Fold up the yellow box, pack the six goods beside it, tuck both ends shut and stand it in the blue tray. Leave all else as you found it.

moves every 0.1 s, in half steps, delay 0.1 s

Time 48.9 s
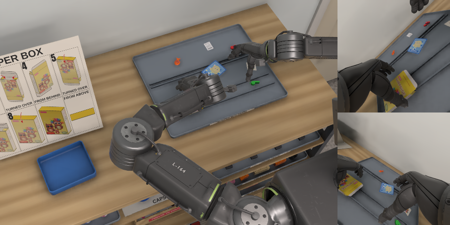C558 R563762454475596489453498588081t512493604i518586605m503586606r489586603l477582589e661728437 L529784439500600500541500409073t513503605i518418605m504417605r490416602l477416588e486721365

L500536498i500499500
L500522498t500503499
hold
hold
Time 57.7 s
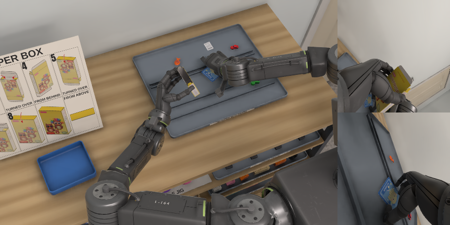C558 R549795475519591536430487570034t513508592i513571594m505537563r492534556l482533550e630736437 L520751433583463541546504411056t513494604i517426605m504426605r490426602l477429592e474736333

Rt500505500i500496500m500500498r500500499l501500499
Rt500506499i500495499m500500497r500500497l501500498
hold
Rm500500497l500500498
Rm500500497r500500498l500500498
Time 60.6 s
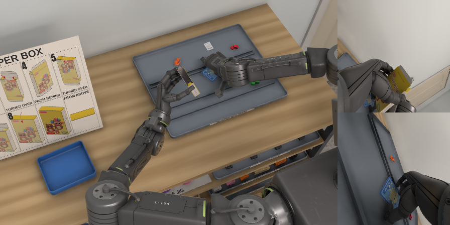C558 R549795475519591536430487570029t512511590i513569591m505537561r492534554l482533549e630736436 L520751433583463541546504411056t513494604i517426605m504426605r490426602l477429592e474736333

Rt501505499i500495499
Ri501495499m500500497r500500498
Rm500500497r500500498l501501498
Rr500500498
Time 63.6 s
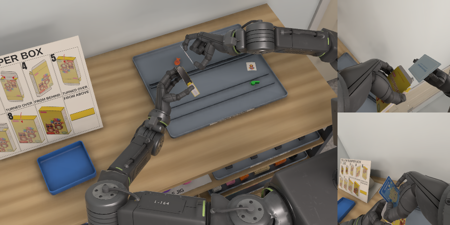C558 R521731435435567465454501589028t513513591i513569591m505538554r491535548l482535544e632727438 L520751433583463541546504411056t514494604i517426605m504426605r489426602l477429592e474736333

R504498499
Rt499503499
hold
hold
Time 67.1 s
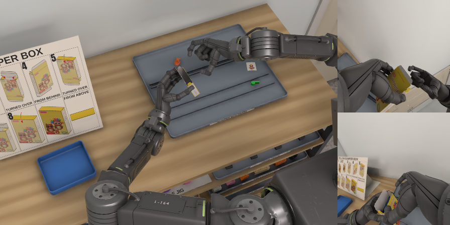C558 R530734438435568466454500589036t512506594i513572595m505537562r492534554l481534548e642729439 L520751433583463541546504411056t513494604i517426605m503426605r489426602l477429592e474736333

R512490502r500500501l501498502
hold
hold
hold
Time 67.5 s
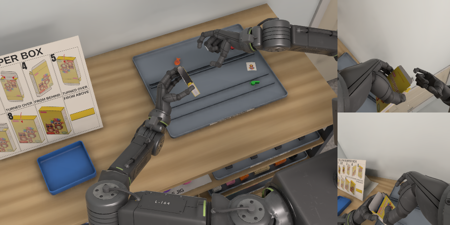C558 R532732439435568466454500589036t512506594i513572595m505537562r492534555l482533550e643729439 L520751433583463541546504411056t513494604i517426605m503426605r489426602l477429592e474736333

R519518528516484493500t501501498i500498496 L528496544
R534538556531468488500t501508496i500492496 L549496591
R547554581542456482500t502511497i501489497 L568496630500500502500e544520627
R552558588545454480500t500504499i500499500 L570498632500498502500e553516625
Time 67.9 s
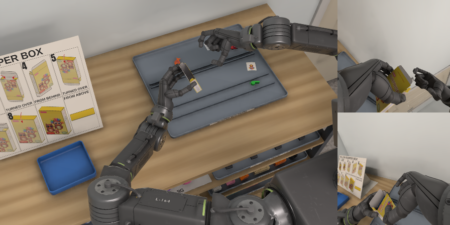C558 R534735442440572467447495585032t513509592i513569592m505537562r492534556l482533550e645729439 L523751439583463541545504411056t513494604i517426605m503426605r489426602l477429592e476737339

R551556583545454480500t500505499i501496499m500500498r500500498l500500498 L551496592
R550554579545452480500i500496500m500499500r500500499l500501500 L528496544
R548554577547452481500m500500501r500500501
R548556579547452481500t500501500m500500501r500500501l500500501
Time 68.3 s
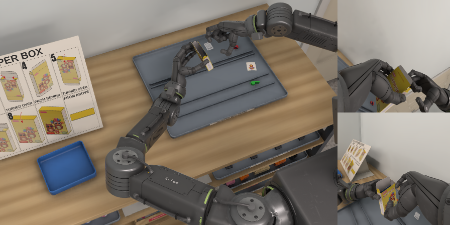C558 R543745458457586473425483564021t513516590i514563591m505537561r492534554l482533549e651731439 L532751457584464541546505411056t513494604i517426605m503426605r489426602l477429592e482740356

R547558581547454481500
R549560581547454479500i500497499m500500499r500500499l500500499
R550558579547452479500t500501500i500499500m499500500r500501500l501500500
R550558579547452479500i500499500m499500500r500501500
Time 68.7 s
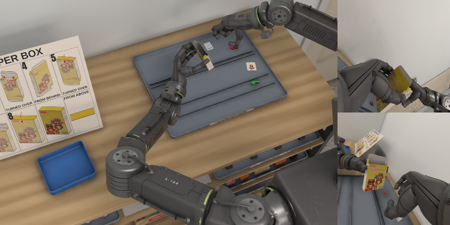C558 R552757475475596490407479531018t513518590i514559591m505537562r492534555l482533550e649735438 L532751457583464542546504411056t513494604i517426605m503426605r489426602l477429592e483740356

R548558577547452481500i500501500m500500501r500500501l500500501
R548560579547452481500i500501500
R550560577547452481500 Lt498478497i501512500m500507500
R550560575547454481500
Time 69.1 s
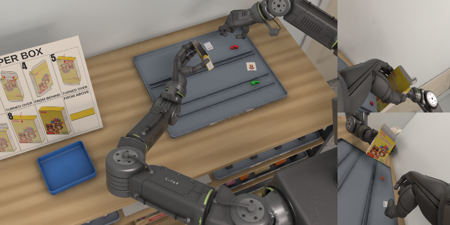C558 R560766488484598509401484502017t513519590i514559591m505537563r492534556l482533550e646736438 L532751457583464542546504411056t513494604i517426605m503426605r489426602l477429592e483740356

R544564564540460482500
R535570552534468484500
R520576531
R509574514511492496500
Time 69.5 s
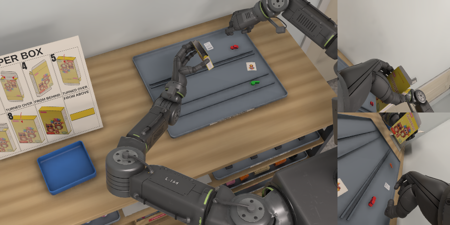C558 R568779502490595530404498473017t513519590i514559591m505537563r492534556l482533551e637739437 L532751457583464542546504411056t512494604i518426605m503426605r489426602l477429592e483740356

R504552501504498499500 Lt501477497
hold
hold
hold
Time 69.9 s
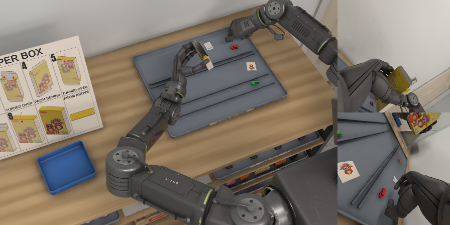C558 R569788503490594533404500472017t513519590i514559591m505537563r492534556l482533551e635742436 L532751457583464542546504411056t512494604i518426605m503426605r489426602l477429592e483740356

hold
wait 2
Lt502477497i499511500
hold
hold
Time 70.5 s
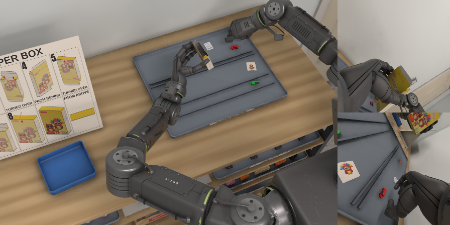C558 R568788503490594533404500472017t513519590i514559591m505537563r492534556l482533551e636742436 L532751457583464542546504411056t513494604i518426605m503426605r489426602l477429592e483740356

hold
hold
L498498498
hold
hold
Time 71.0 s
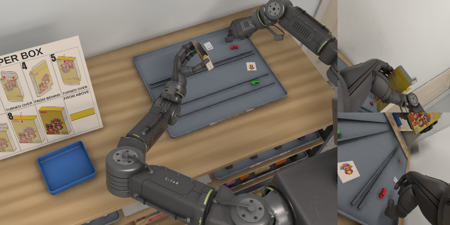C558 R568788503490594533404500472017t513519590i514559591m505537563r492534556l482533551e636742436 L531751457583464542546504411056t514494604i518426605m503426605r489426602l477429592e482740356

hold
hold
R500522492500508500500e504508499
R498544487500514500500e511520496
R498552487500514500500
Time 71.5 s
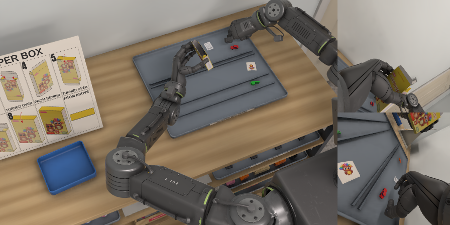C558 R568790503491594533404500474017t513519590i514559591m505537563r492534556l482533551e636742436 L531751457583464542546504411056t514494604i518426605m503426605r489426602l477429592e482740356

R502538492
R501520494
R501508496
hold
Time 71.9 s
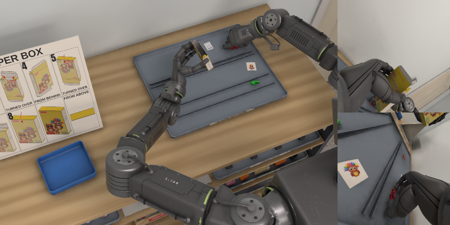C558 R568796502493594533402500479017t513519590i514559591m505537563r492534556l482533551e638746436 L531751457583464542546504411056t514494604i518426605m503426605r489426602l477429592e482740356

hold
Rt501500500i500501501
Rt501503500i500498501
Rt501505500i500496501
hold
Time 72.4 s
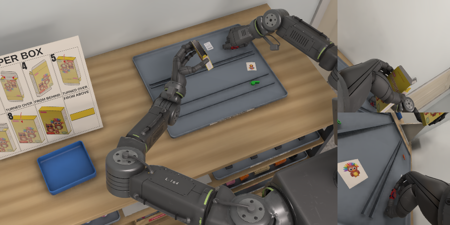C558 R568796502492594533402500479015t514520590i514558591m505537563r492534556l482533551e637746435 L531751457583464542546504411056t514494604i518426605m503426605r489426602l477429592e482740356

Ri500495500 Lt499478497i500513500m500508499
Rt500498500i500499500
Rt500500499i500498499m500500498r500500498l500500498
Rt500501499m500500497
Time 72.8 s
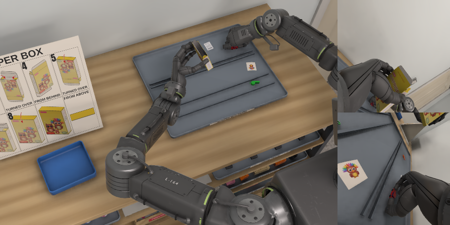C558 R568796502492594533402500479013t514521590i514556591m505537563r492534556l482533550e637746435 L531751457583464542546504411056t513494604i518426606m503426605r489426602l477429592e483740356

Ri500498500r500500497
Rm500500497l501500498
Rr500500498
Rm500500498r500501498l500500498
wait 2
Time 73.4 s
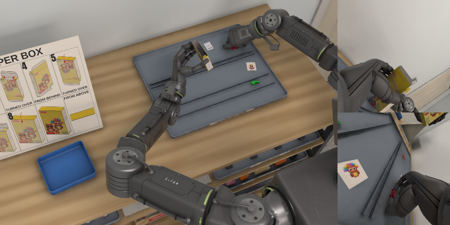C558 R568796502492594533402500479012t514522590i514556591m505537558r492534551l482533547e637746435 L531751457583464542546504411056t513494604i518426606m503426605r489426602l477429592e482740356

R502492498
R503474496498502500500
R499430494489512506500
R494388487477524512500t500502500i500497499
R485374471464536517500t500502500i500498500 L503498496
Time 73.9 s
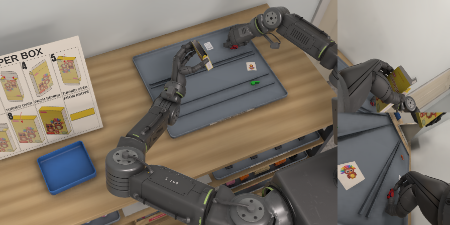C558 R568792502493595532402499481011t514523590i515555591m505537558r492535551l482533546e639744436 L531751457583464542546504411056t513494604i518426606m503426605r489426602l477429592e482740356

R474384454457542520500t500501501m500500505r500499504l501500504e529458510
R478424459466532516500t500504501i500496501
Rl500500503
Rt500504500i500495500
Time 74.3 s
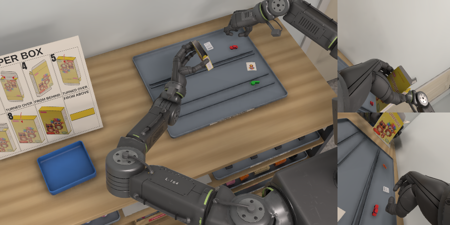C558 R564773495488598513401487504008t514524591i515553591m505536561r492534554l482533549e644737438 L531751457583464542546504411056t513494604i518426606m503426605r489426602l477429592e482740356

Rt500503500i500495500
Ri501495500
Rt500503500i501495500
Rt500504499i501495499
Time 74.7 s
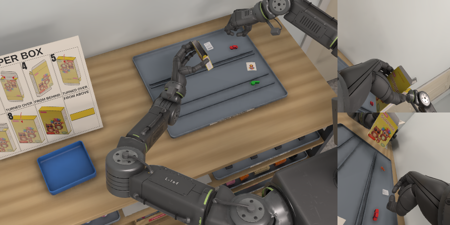C558 R564772494487599510401486506001t514529591i515547592m505537562r492534555l482533550e645737438 L531751457583464542546504411056t513494604i518426606m503426605r489426602l477429592e482740356

Rt500497500i499507500
Rt500491500i498514500
Rt500488501i498515500
hold
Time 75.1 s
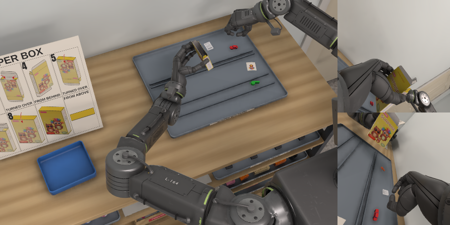C558 R564772494487599510401486506004t514527591i515550592m505537563r492534555l482533550e645737438 L531751457583464542546504411056t513494604i518426606m503426605r489426602l477429592e482740356

Rt499496500
Rt500499499
R504504501504498499500
R510522510514488493500
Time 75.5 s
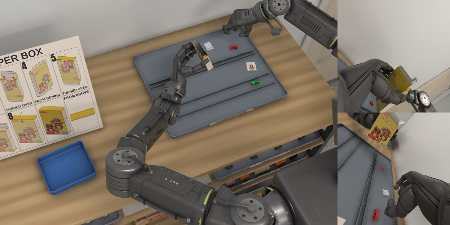C558 R564772494487599511401486506016t514519591i514559592m505537563r492534555l482533550e645737438 L531751457583464542546504411056t513494604i518426606m503426605r489426602l477429592e482740356

R517542520525476489500
R520556524531468486500
R520562524531468486500
R518562522527472487500
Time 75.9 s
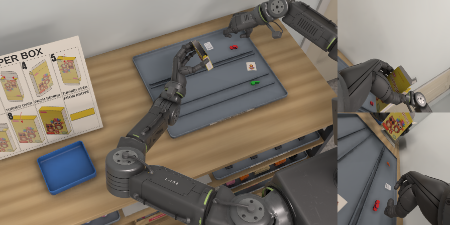C558 R566779498490597523401492491016t514519590i514559592m505537563r492534555l482533550e643739438 L531751457583464542546504411056t513494604i518426606m503426605r489426602l477429592e482740356

R513556515522480490500
R511536508514488493500
hold
Lt501477498m501508499
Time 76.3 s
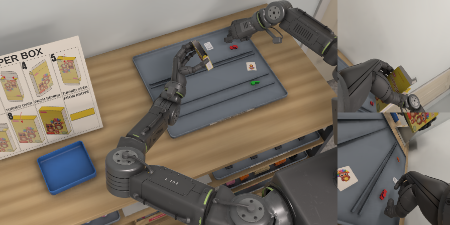C558 R568788502493594533402500479016t514519590i514559592m505537563r492534555l482533550e640742437 L531751457583464542546504411056t513494604i518426606m503426605r489426602l477429592e482740356

R501498496
hold
hold
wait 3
R499522496500508502500
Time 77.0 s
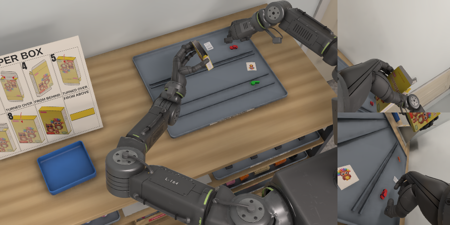C558 R568788502493594533402500479016t514519590i514559592m505537563r492534555l482533550e640742437 L531751457583464542546504411056t513494605i518426606m504426605r489426602l477429592e482740356

R495542497500514502500
R496550497500514502500
R498536498
R501520496
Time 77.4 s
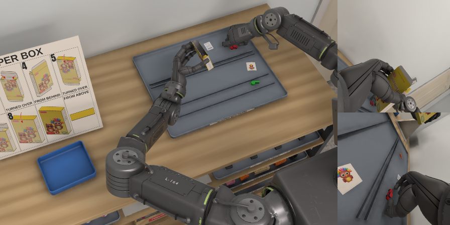C558 R568795502494594533401499485016t514519590i514559592m505537563r492534555l482533550e639745436 L531751457583464542546504411056t513494605i518426606m504426605r489426602l477429592e482740356

hold
hold
Rt500503500i500498500
Rt500505500i500495500
hold
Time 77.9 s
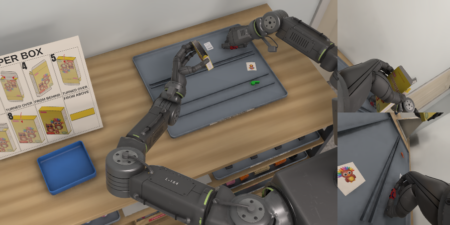C558 R567796502494594533401499486015t514521590i514558591m505537563r492534555l482533550e639746436 L531751457583464542546504411056t513494605i518426606m504426605r489426602l477429592e482740356

Ri500495500
Rt500500499i500499500m500500499
Rt500501499i500498499m500500498r500500498l500500498
Rt500502499i500497499m500500497
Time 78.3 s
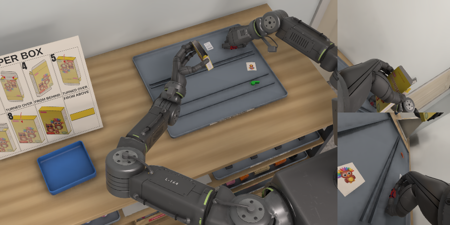C558 R567796502494594533401499485012t514522590i514556592m505537562r492534555l482533550e639746436 L531751457583464542546504411056t513494605i518426606m504426605r489426602l477429592e482740356

Rm500500497r500500497l501500498
Rm500500497l501500498
Rr500501498
Rl500501499
Rm500500499l500501499
hold
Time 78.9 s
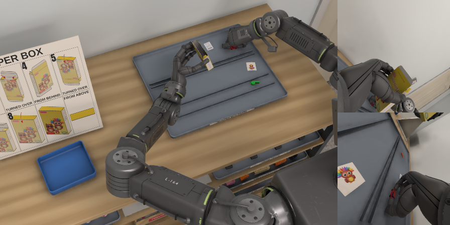C558 R567796502494594533401499485012t514522590i514556591m505537557r492535551l482534546e639746436 L531751457583464542546504411056t513494605i518426606m504426605r489426602l477429592e482740356

hold
R502492498
R503476496500502500500
R501430494489512506500e512466511
R496390489477522512500t500502499i500498499
R485372471466534520500i500498500
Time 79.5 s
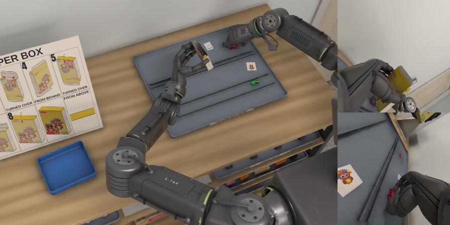C558 R567792502495595532401499487009t514523590i515554591m505537557r492535551l482534546e640745436 L531751457583464542546504411056t513494605i518426606m504426605r489426602l477429592e482740356

R476386455459540522500t500501501i500499501m500500505r500499504l500499504
R478426459468530516500t500503501i500496501
R489462475482516509500t500504501i500496501
R498490491i501495500
